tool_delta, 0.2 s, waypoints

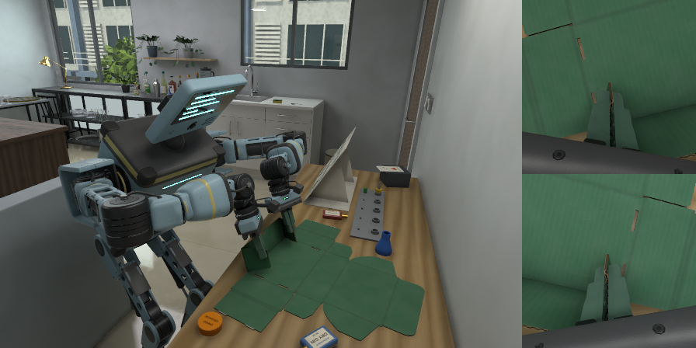R 16 547 799, 35 92 -17, -11 -14 -98, 2. L 111 549 948, 30 92 -25, -84 14 -52, 2. Base. Camera 614, 1 35 94, 100 -2 0

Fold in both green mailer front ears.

R486464500509499420498 L485535499492500580498 B500500501
